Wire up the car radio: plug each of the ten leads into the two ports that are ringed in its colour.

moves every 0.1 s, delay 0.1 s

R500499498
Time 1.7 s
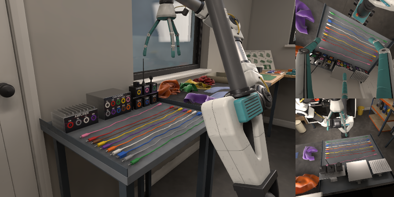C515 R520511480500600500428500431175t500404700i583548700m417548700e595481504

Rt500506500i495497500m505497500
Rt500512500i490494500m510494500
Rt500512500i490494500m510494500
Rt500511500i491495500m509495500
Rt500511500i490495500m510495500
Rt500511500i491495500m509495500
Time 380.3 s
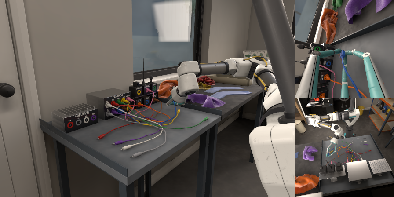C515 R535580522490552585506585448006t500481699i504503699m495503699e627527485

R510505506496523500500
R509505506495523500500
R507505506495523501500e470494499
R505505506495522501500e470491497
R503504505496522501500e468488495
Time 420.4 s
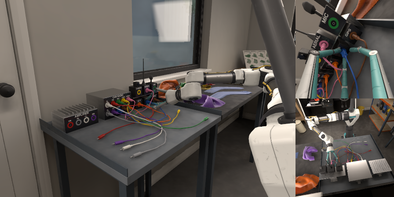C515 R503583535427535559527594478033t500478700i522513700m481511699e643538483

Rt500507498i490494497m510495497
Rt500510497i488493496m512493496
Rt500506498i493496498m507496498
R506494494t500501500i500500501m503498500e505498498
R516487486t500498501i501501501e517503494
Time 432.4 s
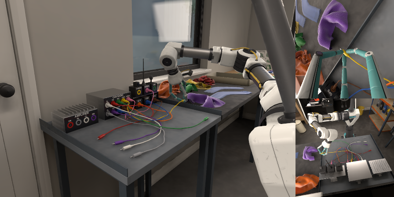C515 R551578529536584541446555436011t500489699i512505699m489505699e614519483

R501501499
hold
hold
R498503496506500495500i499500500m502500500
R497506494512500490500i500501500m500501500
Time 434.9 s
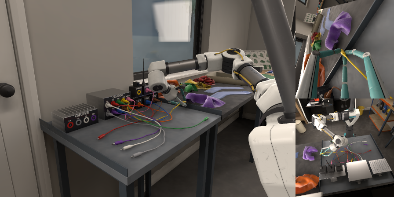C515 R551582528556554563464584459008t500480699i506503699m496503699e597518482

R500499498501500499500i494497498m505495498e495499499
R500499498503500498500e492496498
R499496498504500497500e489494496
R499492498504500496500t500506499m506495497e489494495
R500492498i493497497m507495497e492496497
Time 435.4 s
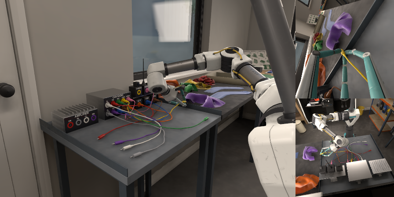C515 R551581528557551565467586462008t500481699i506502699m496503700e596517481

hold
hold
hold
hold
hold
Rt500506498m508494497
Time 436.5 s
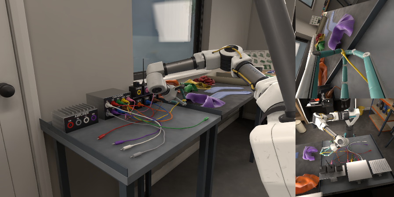C515 R551580528557548567469587463006t500482699i505502699m496502700e594515480

R491483490502478499500
R489480490502477499500
R485479489502477499500
R482478488502478499500
R480478487502478499500e519489495
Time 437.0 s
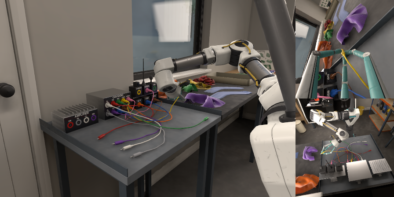C515 R544572525533546583483589458005t500482699i505502699m497502699e603510479

R479479487502477500500e521492496
R477481488502477500500e523501501
R477483489502477500500e523509505
R476484488503477500500e523511506
R475487489503477500500e522515507
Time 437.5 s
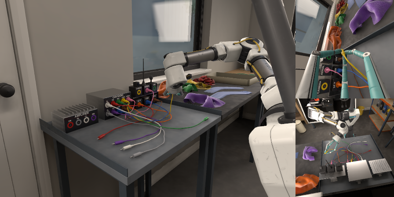C515 R533564521503543590499590457005t500482699i505502699m497502699e612507478

R474488489503477501500e523519508
R474490489502477501500e523525510
R473491490502477501500e524524509
R473492491502477501500e524522507
R472494492503477501500e523519505
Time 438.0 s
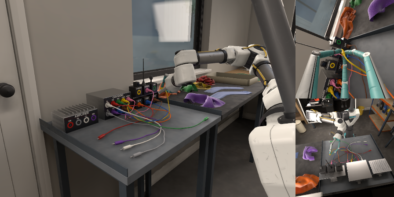C515 R519560517472540587512592462005t500482699i505502699m497502699e622514481

R472498494502477501500e522519504
R472500495502477501500e522518503
R473503497502477502500e525520503
R476507500502476502500
R480510503502478502500
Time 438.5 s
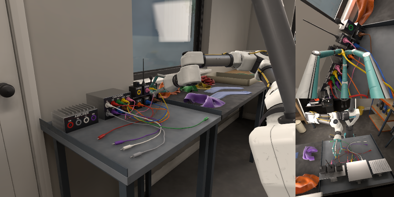C515 R505560514444537574522593471005t500482699i505502699m497502699e631521482

R485513505502483502500i483492492m516489492
R488514505501489501500
R493509503
R497503501500497500500
hold
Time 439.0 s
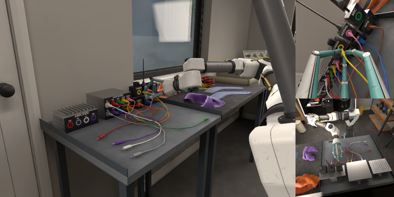C515 R498565516430535562526594477005t500482699i505502699m496502699e637529483

R500499499
hold
hold
R497502500502503502500
R494504501503505504500
R491504502503504504500
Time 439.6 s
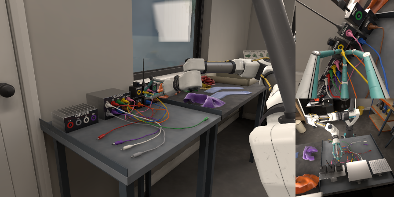C515 R498565516429534562525594478005t500482699i505502699m496502699e637529483

R491501503
R493498504
R494498503e493497501
R495498503
R496498502
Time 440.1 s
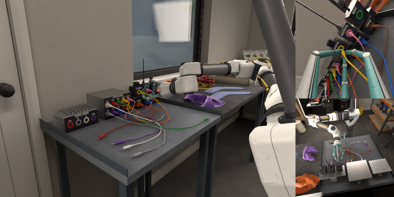C515 R494567518431530565521595479005t500482699i505502699m496502699e632529484

R497499503
R496499503
R495499504
R494500504
R495500504
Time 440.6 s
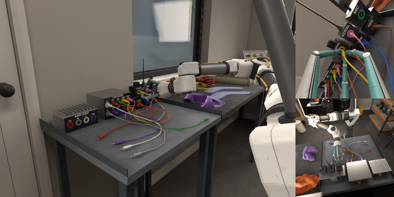C515 R493566520430530565521596479005t500483698i505502699m497503699e631528485

hold
hold
hold
R496500503t500513497i481489491m519486490
R495500504t500518494i474485486m526482485
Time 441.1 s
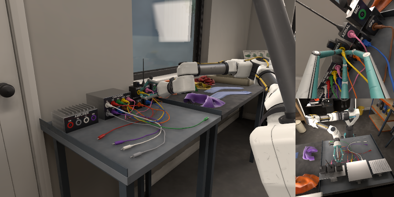C515 R492566520430530566521596479005t500483698i505502699m497503699e630528485

R493500506t500519493i473485485m527482484
R493500507m527481484
R493500507t500518494
Rt500516495i473484485m526480484
hold
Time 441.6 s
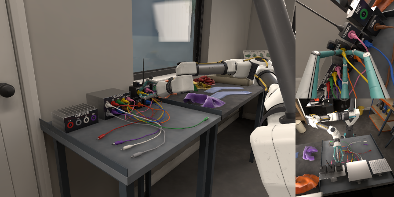C515 R491566522430529565521596479004t500485697i505503698m497504699e629528485

hold
R498500501
R500500499
R501499498
R501499498i472485484
R501499498
hold
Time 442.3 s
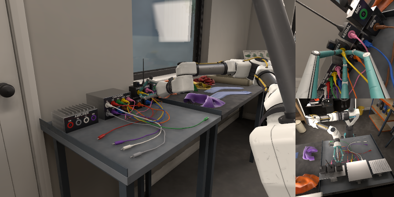C515 R491566522430529566521596479004t500484697i505502699m497503699e629529485

hold
Rt500517496i471486484
hold
R501499498
R501499498t500518495i473485486m527481484
hold
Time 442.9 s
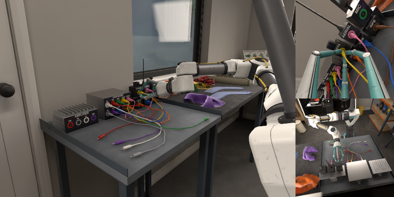C515 R491566522430530566521596479004t500483698i504502698m497502699e630529485

hold
Rt500509497i486492493m514490493
Rt500501500i500500499m500501500
Rt500499500i501501500m499501500
Rt500499500i501501500m499501500
Rt500498500i501501500m499500500
Rm499500500
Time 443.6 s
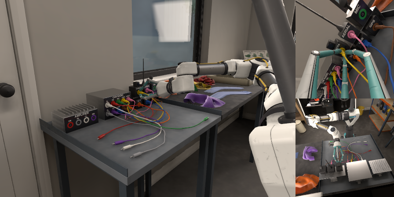C515 R492567521431530566521595479010t500480698i507503699m494504700e630529485

Rt500499500
hold
R500496498
R501493497i501501500m499501500
R501491497i506504500m494503499
Rt500501500i506503500e499495499
Rt500502500m495502499
Rt500504500i502501500m498501500
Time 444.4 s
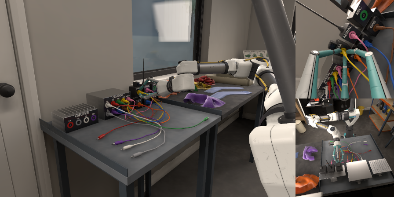C515 R492565521431530566521595479019t500480698i512507699m489507699e630527484

Rt500503501i501501500m497502500
Ri501501500m498501500
hold
hold
R500498499
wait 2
R507489493500501499500
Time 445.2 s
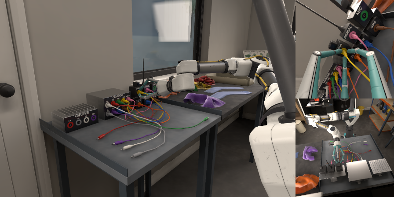C515 R492565521431530565521595479020t500483699i514508699m485509699e630527484

R515480486499503499500
R523476479498509498500
R527480475496515496500
R527487473494519494500e484476495
R529491472493521494500e478481497
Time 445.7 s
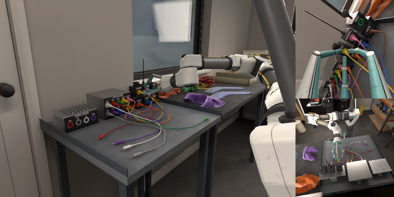C515 R500558515439534572521594473020t500483699i514508699m485509699e630522482

R530494472493521495500e476485498
R530497474492521495500e476489499
R530499474492521496500e475486497
R530501474492522496500e474485496
R530503475492522496500e476486496
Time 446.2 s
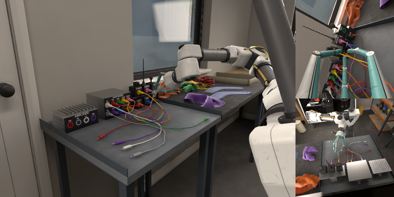C515 R514558506463545581518589458020t500483699i514508699m485509699e622516481

R530504475491522497500e478485494
R530505476491521498500e481486493
R530505476491521499500e484490495
R530507477491521499500e486495497
R530508478491521499500
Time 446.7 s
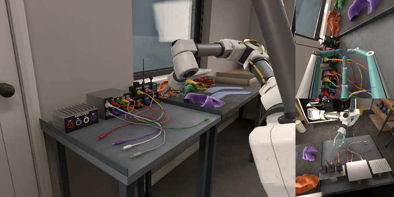C515 R529561496491557582505582443020t500483699i514508699m485509699e612509478

R530509478491521500500e491498498
R530509478491521500500e495492495
R530510478491522501500e500489494
R530511478491522502500e502490494
R530513479491521503500e506496497
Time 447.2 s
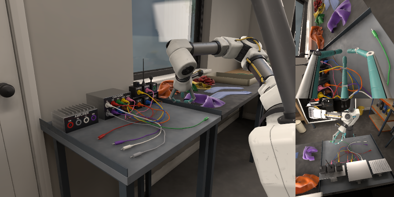C515 R544566486516568572486574434020t500483699i514508699m485509699e609505476

R530513480492521503500e509498499
R530514480492521503500e512502502
R528514481492521504500e513507504
R526514482492519504500e515511506
R524513484494517504500
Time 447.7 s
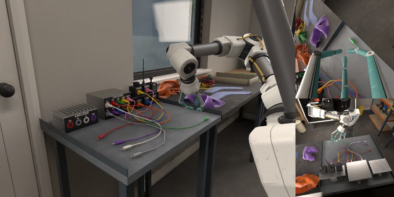C515 R559573475533578553458563434020t500483699i514508699m485509699e614505476

R516509489496511502500
hold
hold
hold
hold
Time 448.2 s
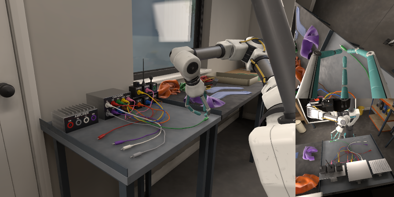C515 R564577472538581545449559437020t500483699i514508699m485509699e616507477

R507501507
R513505515500501500500
R517510518
R514514515
R509515508
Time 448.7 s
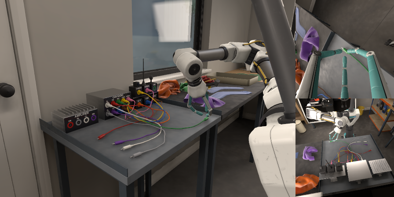C515 R569580477538581544448559438020t500483699i514508699m485509699e623511479

R504514503e505507503
R501512500
R500510499
R500508498
R500506498
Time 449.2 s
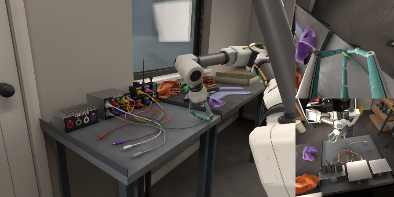C515 R570586479538581545448559438020t500483699i514508699m485508699e623513480

hold
Ri501503501m500503501
hold
Rt500504500i497501501m503502501
Rm503501501
Rt500504500i496501501m504501501
